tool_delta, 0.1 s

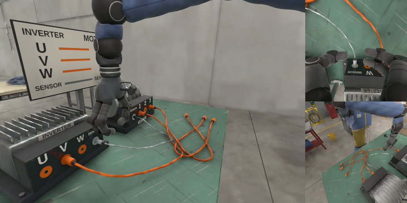R -126 242 462, 0 100 1, -46 0 -89, 40, tips 0 -32 159, 15 30 160, -15 31 160. Base. Camera 389, 0 30 95, 100 -1 0

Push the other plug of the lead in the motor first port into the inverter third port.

R500500500500500500503t500498503i500503503m500502503 B500500500
